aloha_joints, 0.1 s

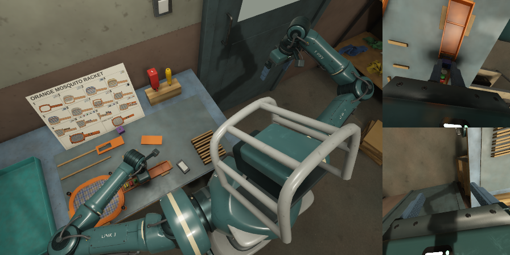R joints 126 74 -99 103 -74 113 -149, 382 -398 325, 0 0 -100, 0 100 0, 110. L joints 67 72 -85 131 -106 83 -30, 322 270 57, 0 0 -100, -100 0 0, 21. Torso joints 380. Base. Camera 28 225 989, 38 -25 -89, -48 -88 3
[1.164, 1.251, -1.475, 2.286, -1.859, 1.440, -0.523, 0.19, 2.191, 1.296, -1.722, 1.790, -1.300, 1.967, -2.606, 1.00, 0.380, 0.000, 0.000, 0.000]

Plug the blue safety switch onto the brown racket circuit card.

[1.148, 1.245, -1.484, 2.279, -1.880, 1.426, -0.519, 0.00, 2.192, 1.297, -1.722, 1.792, -1.299, 1.967, -2.606, 1.00, 0.380, 0.000, 0.000, 0.000]
